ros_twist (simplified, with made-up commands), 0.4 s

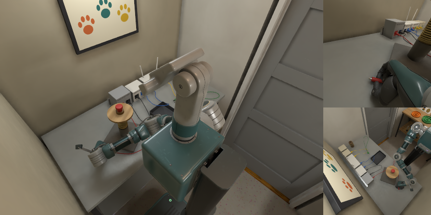R 523 161 -2, 39 28 -88, 54 -84 -2, 0, tips 18 35 106, 19 57 107, 6 43 66, -10 40 59, -21 40 54. Base. Camera -122 278 961, 48 -49 -73, -70 -71 2

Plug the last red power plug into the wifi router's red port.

twist: {linear: {x: -0.120, y: -0.015, z: 0.115}, angular: {x: 0.26, y: 0.12, z: 0.32}}
gripper: {position: 0.000}
thumb: {thumb_x: -0.002, thumb_y: -0.012, thumb_z: 0.009}
index: {index_x: -0.002, index_y: 0.012, index_z: 0.009}
middle: {middle_x: 0.000, middle_y: 0.003, middle_z: -0.007}
ring: {ring_x: 0.000, ring_y: 0.002, ring_z: -0.006}
little: {little_x: -0.001, little_y: 0.003, little_z: -0.005}
cmd_vel: {linear: {x: 0.000, y: 0.000}, angular: {z: 0.000}}
